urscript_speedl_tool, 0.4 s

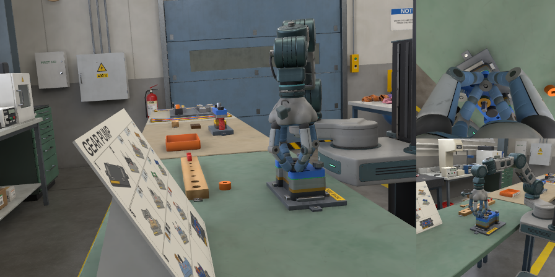R 192 227 963, 1 100 0, -35 0 94, 20, tips 0 -18 156, 19 0 157, 0 20 157, -20 0 158. Base. Camera 1177, -1 16 99, 100 6 0

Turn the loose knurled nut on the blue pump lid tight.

speedl(in_tool([0.002, -0.002, 0.000, 0.00, 0.00, 0.87]), a=5)
rq_move(220)
set_thumb([0.000, -0.026, 0.009])
set_index([0.045, 0.000, 0.021])
set_middle([-0.003, 0.044, 0.018])
set_ring([-0.047, 0.000, 0.022])
set_base([0.000, 0.000, 0.000])
